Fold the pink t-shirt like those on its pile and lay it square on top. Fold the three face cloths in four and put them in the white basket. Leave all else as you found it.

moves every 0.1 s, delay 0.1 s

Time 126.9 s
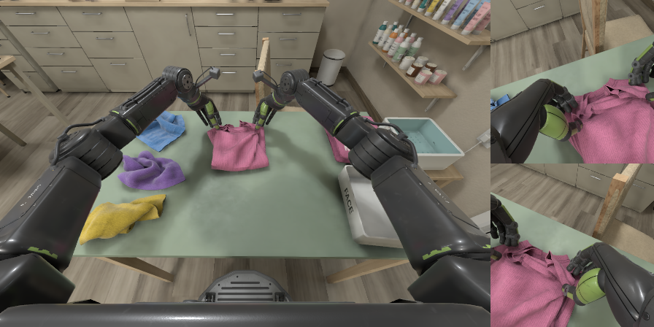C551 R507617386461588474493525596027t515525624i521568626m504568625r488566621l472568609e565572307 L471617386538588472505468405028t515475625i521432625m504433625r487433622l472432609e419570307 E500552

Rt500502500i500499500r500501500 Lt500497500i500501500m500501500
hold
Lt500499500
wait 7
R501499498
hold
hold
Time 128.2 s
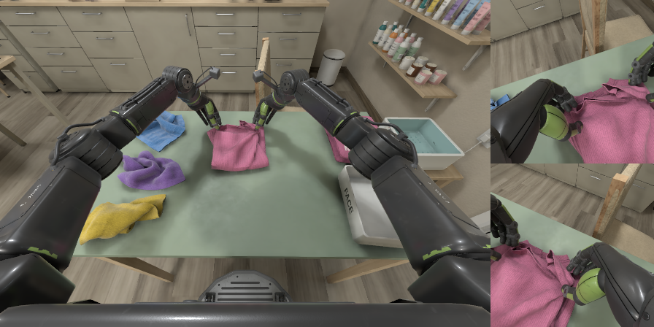C551 R508617386461588474493525597026t515526624i521567626m504568625r488568622l473570609e565572307 L471617386538588472505468405027t515474625i521432625m504433625r487432622l472430609e419570307 E500552

R500498498
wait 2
R501496500 L499496500
R502492501 L498492502
R503488502 L497488503
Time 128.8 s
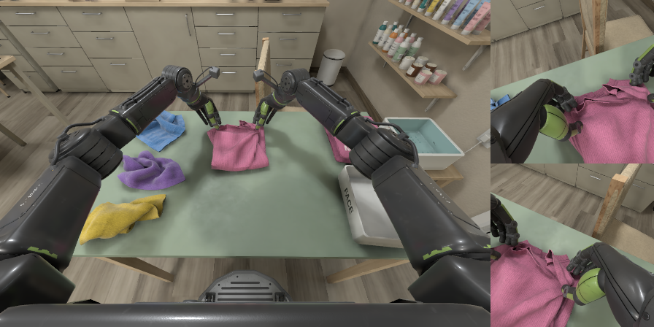C551 R508616386461588474493525596026t515526624i521567626m504568625r488568622l473570609e565571307 L471616386538588472505468405027t515474625i521432625m504433625r487432622l472430609e419570307 E500552

R505485503 L495485502
R508483502 L493482501
R509481500t500499500i500502500m500502500r500502500l500502500 L491480501t500502500i500498500m500498500r500498500l500498500
R510479497503499499500 L491481498503501502500
